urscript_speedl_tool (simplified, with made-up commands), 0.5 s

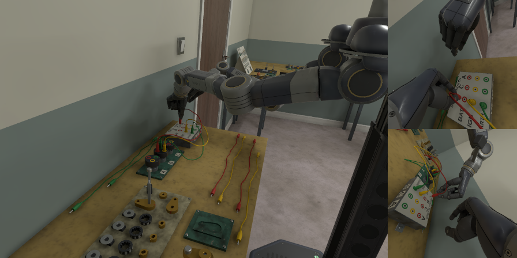R -2 375 1202, -60 80 1, -44 -32 -84, 8, tips 15 30 125, 16 64 126, 6 44 74, -10 41 66, -22 39 59. L -37 413 1082, 6 100 3, 38 0 -92, 0, tips 15 -38 124, 16 -55 126, 7 -45 64, -10 -42 58, -22 -41 52. Base. Camera 1333, 2 40 91, 100 -6 0

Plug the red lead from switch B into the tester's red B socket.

right: speedl(in_tool([0.002, 0.001, 0.000, 0.00, 0.00, 0.00]), a=5)
right: rq_move(233)
right: set_thumb([0.000, 0.000, 0.000])
right: set_index([0.000, 0.000, 0.000])
right: set_middle([0.000, 0.000, 0.000])
right: set_ring([0.000, 0.000, 0.000])
right: set_little([0.000, 0.000, 0.000])
left: speedl(in_tool([0.000, 0.001, 0.011, 0.00, 0.00, 0.00]), a=5)
left: rq_move(255)
left: set_thumb([0.000, 0.000, 0.000])
left: set_index([0.000, 0.000, 0.000])
left: set_middle([0.000, 0.000, 0.000])
left: set_ring([0.000, 0.000, 0.000])
left: set_little([0.000, 0.000, 0.000])
set_base([0.000, 0.000, 0.000])
